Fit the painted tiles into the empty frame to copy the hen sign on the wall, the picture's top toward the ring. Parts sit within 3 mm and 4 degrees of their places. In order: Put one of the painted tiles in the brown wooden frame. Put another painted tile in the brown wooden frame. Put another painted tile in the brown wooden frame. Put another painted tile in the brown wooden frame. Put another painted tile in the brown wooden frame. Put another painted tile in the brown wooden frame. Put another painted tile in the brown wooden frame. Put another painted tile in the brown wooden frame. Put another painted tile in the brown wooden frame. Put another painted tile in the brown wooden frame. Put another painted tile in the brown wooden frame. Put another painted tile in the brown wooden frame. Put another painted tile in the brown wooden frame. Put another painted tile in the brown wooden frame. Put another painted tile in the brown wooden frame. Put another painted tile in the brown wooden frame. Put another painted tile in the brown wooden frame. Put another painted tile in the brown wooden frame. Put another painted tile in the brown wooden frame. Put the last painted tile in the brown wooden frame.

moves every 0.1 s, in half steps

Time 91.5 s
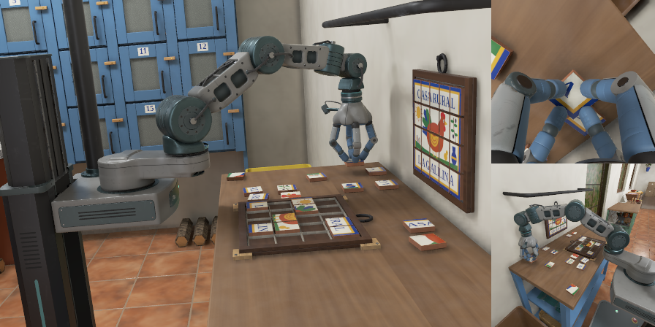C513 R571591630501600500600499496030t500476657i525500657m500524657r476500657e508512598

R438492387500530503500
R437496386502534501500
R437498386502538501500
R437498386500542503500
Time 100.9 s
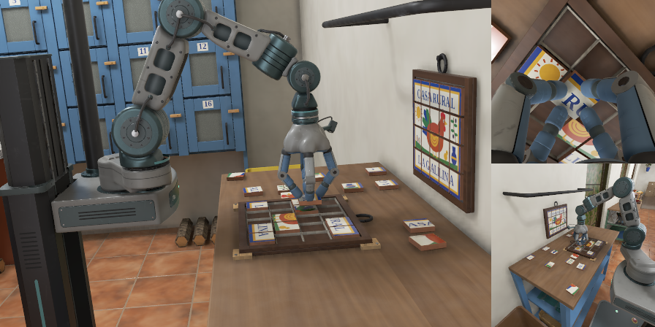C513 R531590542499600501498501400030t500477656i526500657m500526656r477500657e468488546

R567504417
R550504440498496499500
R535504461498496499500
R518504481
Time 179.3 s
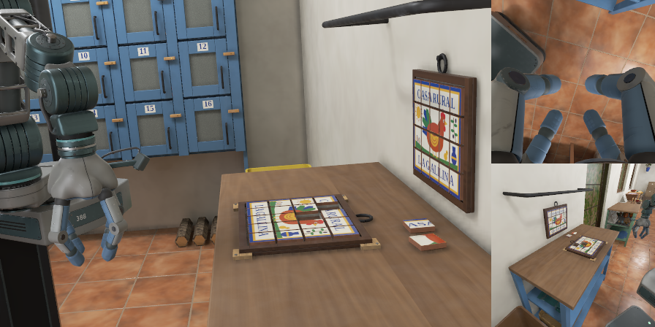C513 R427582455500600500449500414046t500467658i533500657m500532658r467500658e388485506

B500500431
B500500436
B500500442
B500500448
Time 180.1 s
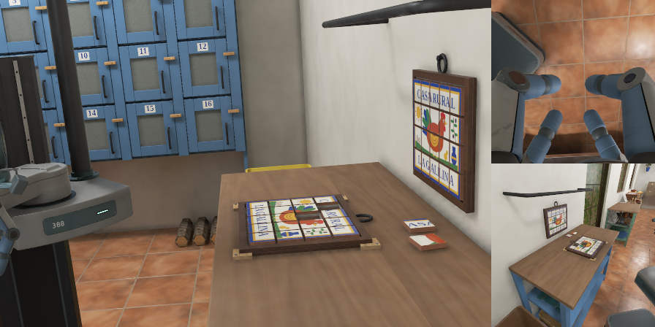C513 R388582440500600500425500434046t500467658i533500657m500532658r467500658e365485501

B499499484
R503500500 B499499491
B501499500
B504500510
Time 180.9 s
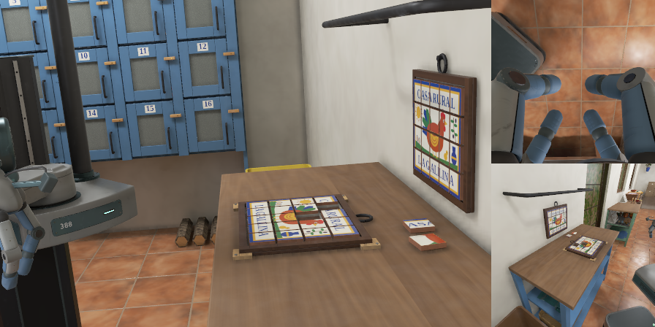C513 R403582439500600500431500428046t500467658i533500657m500532658r467500658e372485497

B522501559
R502500501 B525501566
B527502572
R502500501 B529502577
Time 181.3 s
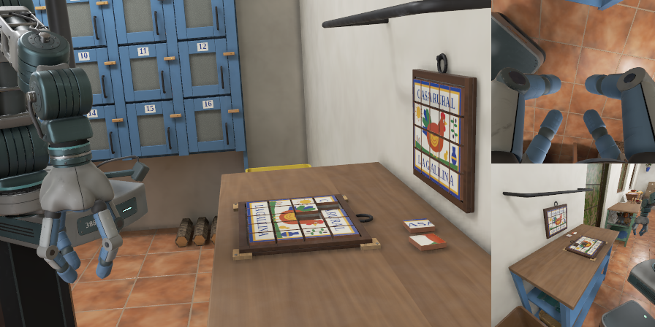C513 R433582441500600500444500417046t500467658i533500657m500532658r467500658e394485493

R502498501500498500500 B530502579
B531502580
R500500500 B531502581
B531502579
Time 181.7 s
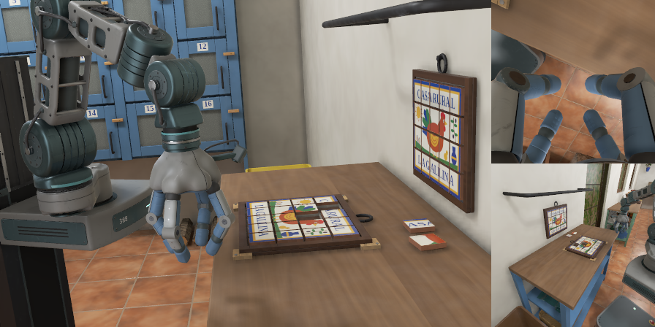C513 R477582456500600500469500405046t500467658i533500657m500532658r467500658e422485495

B530502576
B528502572
B525502567
B523502559
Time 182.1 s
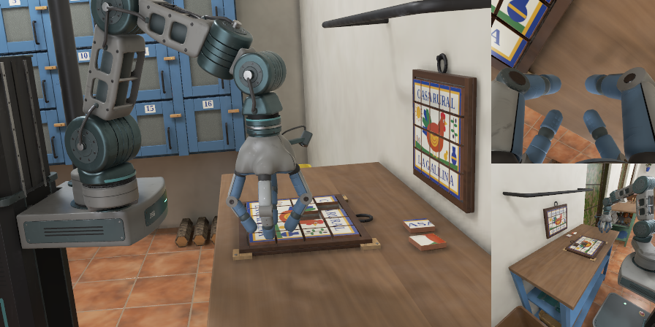C513 R508582475500600500490500400046t500467658i533500657m500532658r467500658e447485502

B520502550
R498500499 B516501541
B512501531
B509501521
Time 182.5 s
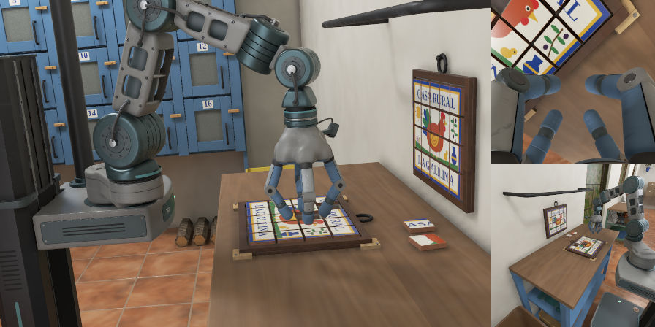C513 R523582488500600500502500400046t500467658i533500657m500532658r467500658e461485509

R498500499500502500500 B505501510
R500500497
hold
hold
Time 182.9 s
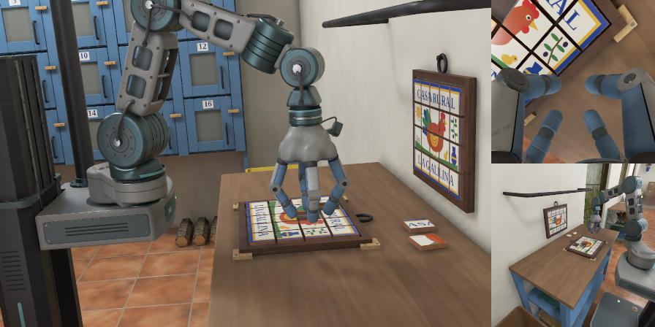C513 R524582489500600500502500400046t500467658i533500657m500532658r467500658e463485510

hold
hold
R503500500 B500500500
R510500500
R530500499500498500500
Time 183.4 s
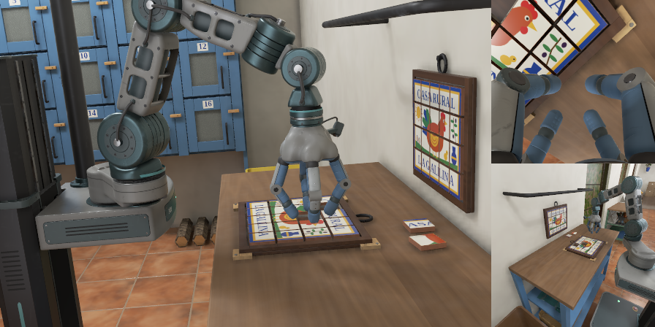C513 R525582489500600500502500400046t500467658i533500657m500532658r467500658e464485509

R552500500500496500500
R582508499500494500500
R607516498500492500500
R624526498500490500500
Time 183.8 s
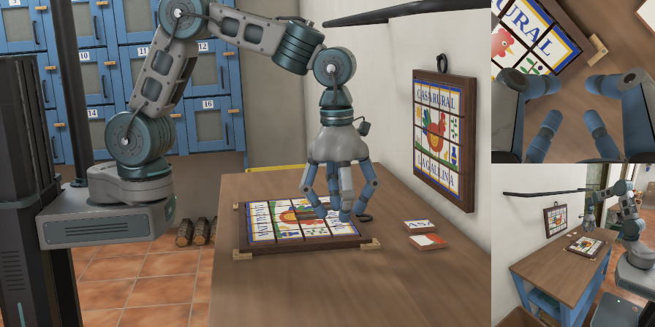C513 R541583489499600500506500400046t500467658i533500657m500532658r467500658e478491509

R632534498498490499500
R627540498498490499500
R617544498498492499500
R594542499500494497500
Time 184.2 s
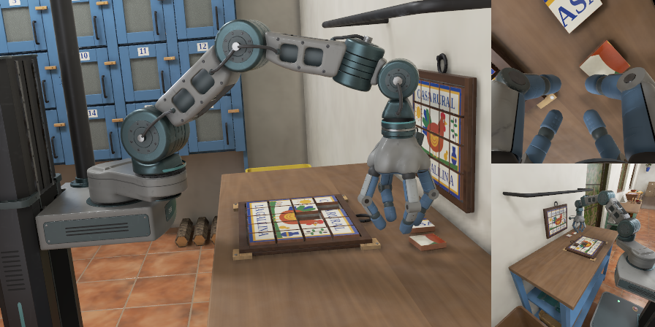C513 R568591488498600501513501401046t500467658i533500657m500532658r467500658e502508509

R569538500498496496500
R540528499
R518518498500498497500
R506508499
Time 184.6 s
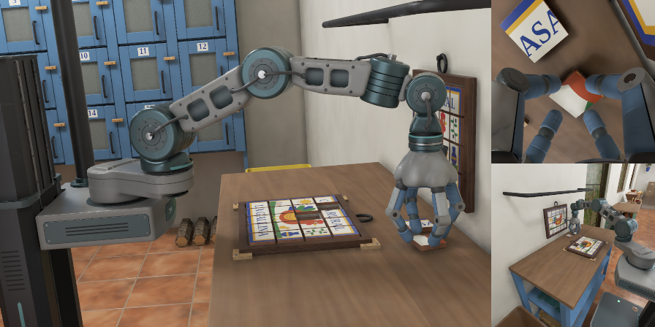C513 R578598488499600500516500401046t500467658i533500657m500532658r467500658e511519510

R501502498
hold
hold
Rt500507500i494500500m500494500r507500500
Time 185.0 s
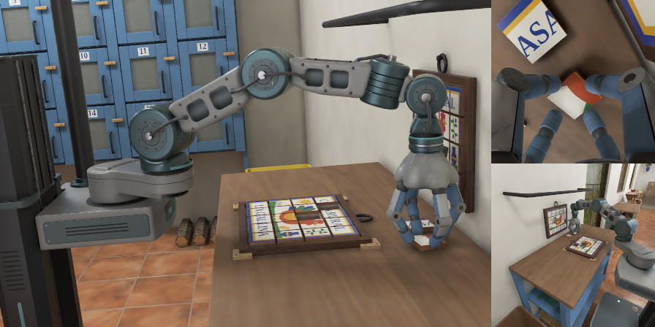C513 R578598488500600500516500401046t500467658i533500657m500532658r467500658e510519510

Rt500512500i488500500m500488500r512500500
Rt500506500i494500500m500494500r506500500
Rt500506498i491500497m500491497r509500497
Rt500507497i490500496m500489496r511500496
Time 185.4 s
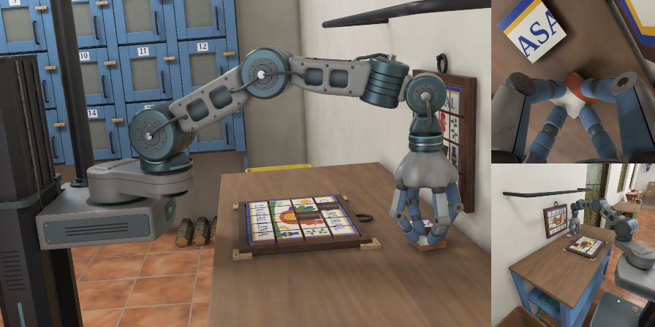C513 R578598488500600500516500401030t500476657i526500657m500525657r477500657e510519510

R500502500t500508497i488500496m500489496r511500496
R500500500i487500495m500487495r511500495
R500496500t500509496i486500494m500486494r513500494
R500490500t500510495i485500493m500485493r514500493
R496482502500492500500t500511495i483500493m500484493r515500493
R491476506500482500500t500512495i482500492m500482492r516500492
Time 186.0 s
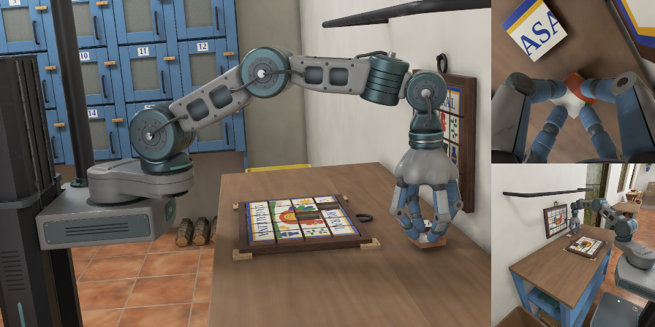C513 R578596488500600500518500402030t500476657i526500658m500524658r477500657e510518510

R483472513500464500500i481500491m500481491r517500491
R475474521500446500500e473468500
R467480528500428500500e464464502
R458488534500416500500e460460504
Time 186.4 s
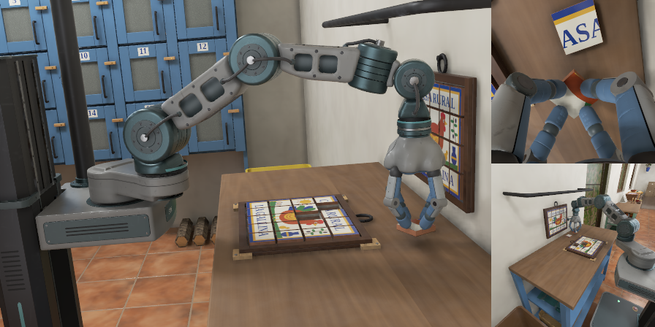C513 R573591492500600500553500415029t500476657i526500658m500524658r477500657e504511511

R450494543499410502500e451456509
R442496547500408503500
R437498551502406501500
R437500553502406501500
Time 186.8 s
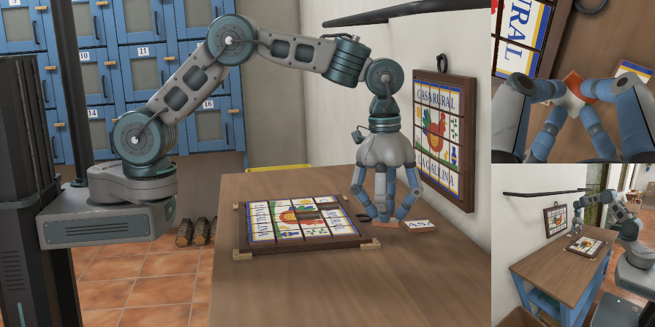C513 R561590502501600500595499468029t500476657i526500658m500524658r477500657e493502513

R436500552500408503500
R436498552500408503500
R436498552502408501500
R437498553502408501500
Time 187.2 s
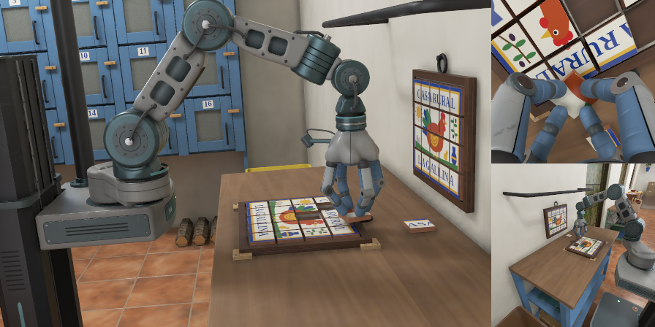C513 R547590513500600500594500535029t500476657i526500658m500524658r477500657e482494516

R438500552499408502500
R439500550499406502500
R446502545502408501500e457488506
R455504539502412501500
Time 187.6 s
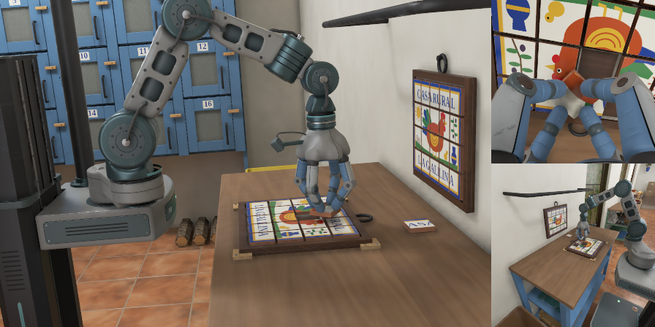C513 R535590524501600500549500587029t500476657i526500658m500524658r477500657e471490519

R465504529500422503500
R474504523499436502500
R480504515500456500500
R487502508502474501500
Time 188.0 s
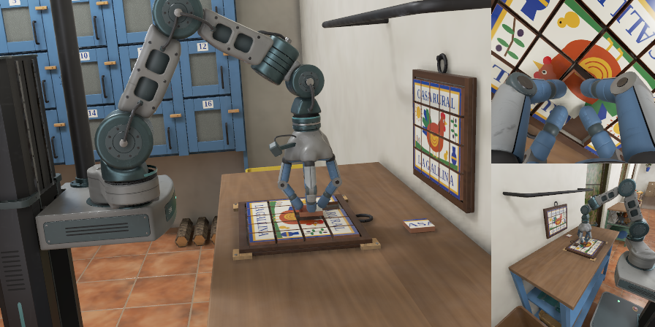C513 R528591529500600500504500600029t500476657i526500658m500524658r477500657e467488520

R497500505502488501500
hold
hold
hold
R500500500
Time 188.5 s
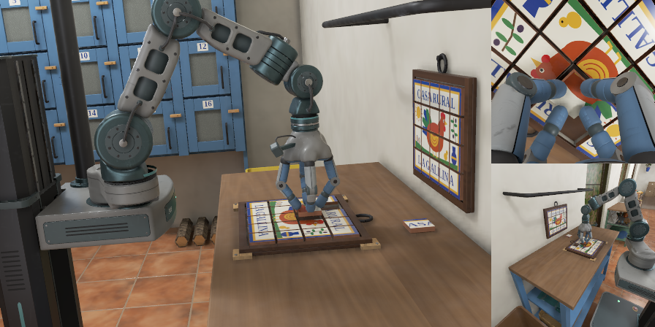C513 R528591530500600500499500600029t500476657i526500658m500524658r477500657e467488520

R498504499
R498508499500498500500
R500512500
R500512500
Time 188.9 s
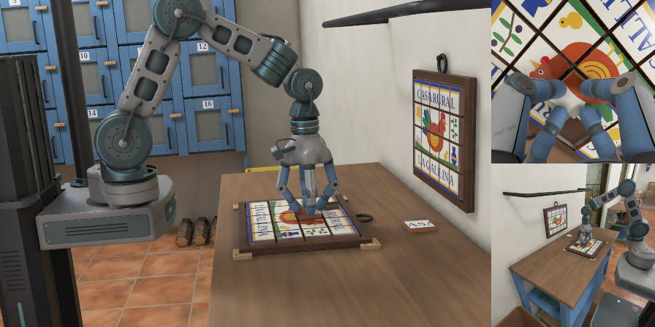C513 R528593530500600500498500600029t500476657i526500658m500524658r477500657e468489520

R500510500
R500510500
R500510500
R500510500
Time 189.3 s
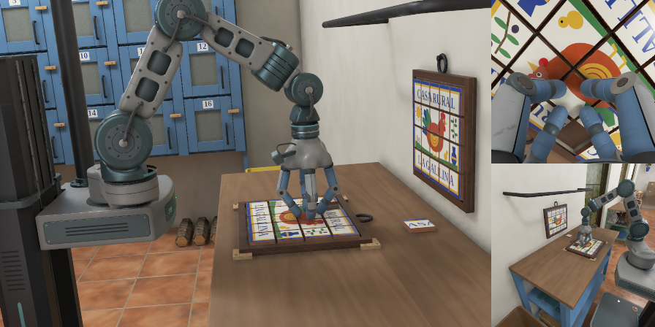C513 R528596529500600500498500600029t500476657i526500658m500524658r477500657e469489520

hold
R500500500
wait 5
Rt500513494r518500491
R500498500t500505497i489500495m500490495r509500495
R500496500t500491499i506500498m500507498r492500499
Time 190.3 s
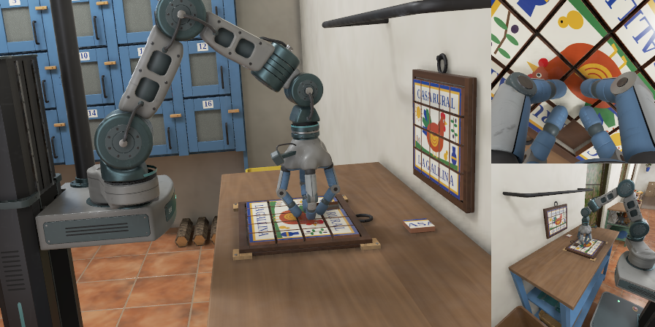C513 R528595529500600500498500600030t500476657i526500658m500524658r477500657e469489520

R500496500t500482500i518500500m500519500r480500500
R501494498498502499500t500479501i520500501m500521501r477500501
R508492496500504500500t500487501i514500501m500515501r485500501
R524486490500510500500t500495500m500506500
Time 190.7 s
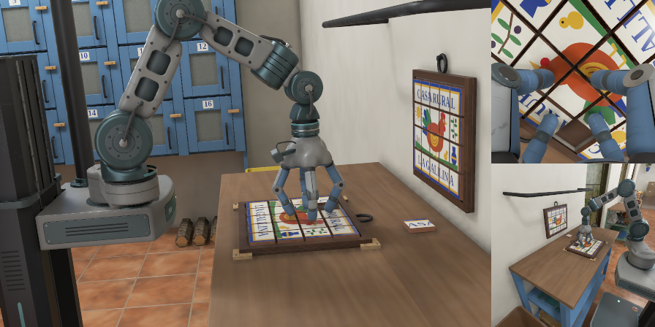C513 R528594529500600500499500600068t500456657i543500658m500543658r457500657e469489520

R546484481500520500500
R570484471500534500500
R593486463500544500500
R609492455500552500500
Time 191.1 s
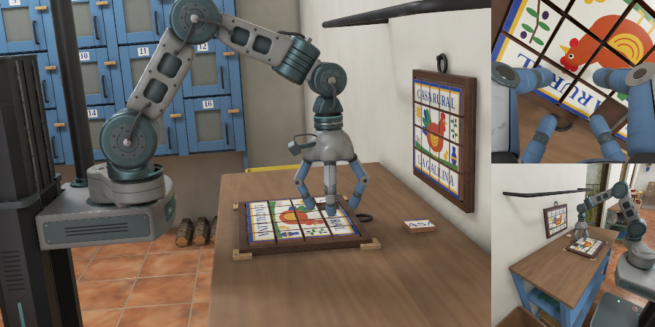C513 R542591523500600500522500598070t500455657i544500658m500544657r456500657e478493519

R615500452500558500500
R611512454498556499500
R601522459498550499500
R579528468500538497500
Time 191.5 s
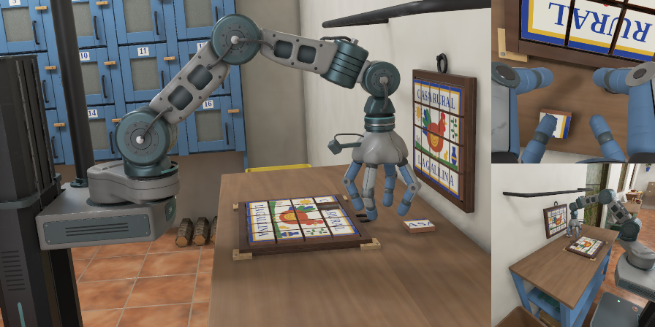C513 R565593514499600500558500581070t500455657i544500658m500544657r456500657e498504518

R559528476500526497500
R534524487500514497500
R516518494498506499500
hold
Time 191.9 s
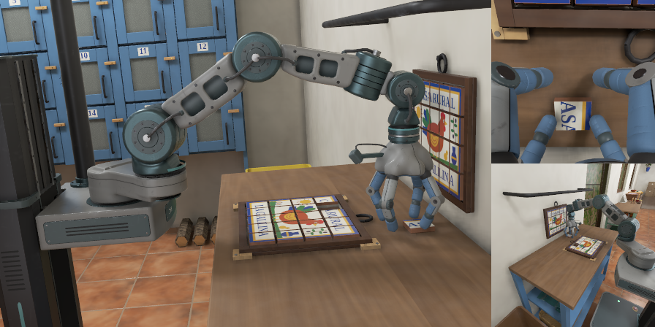C513 R574598510499600500569500573070t500455657i544500658m500544657r456500657e506512518

R500502500
R500500500500500497500
hold
hold
